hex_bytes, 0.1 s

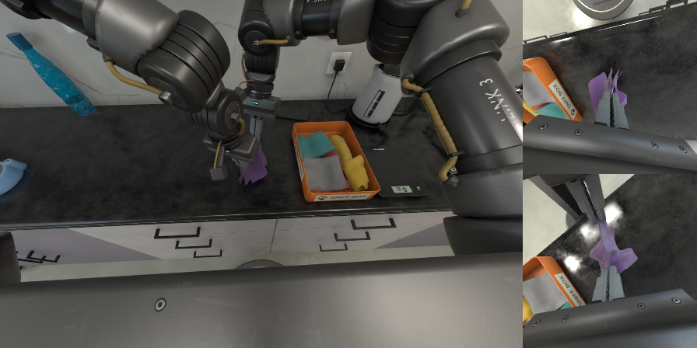R -18 377 387, -11 94 -32, -93 2 36, 2. L -55 378 294, 11 97 23, -93 2 36, 3. Base. Head -3 56. Camera 522, 0 83 56, 100 0 0

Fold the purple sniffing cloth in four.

800800800800800800FF0800800800800800800FE3800800800800800
